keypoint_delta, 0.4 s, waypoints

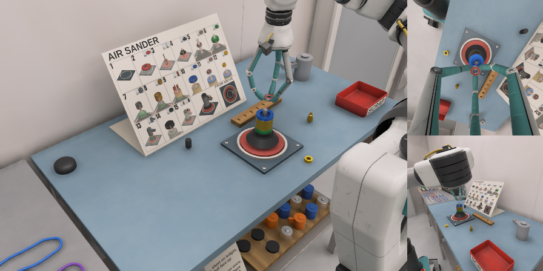R 169 537 849, 0 100 0, -58 0 81, 24, tips 0 -17 199, 16 9 199, -16 10 200. Base. Camera 705, -1 62 79, 100 1 0

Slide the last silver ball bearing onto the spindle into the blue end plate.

R492512492492499511509499487t500504499i494496498m506496498 B500500500
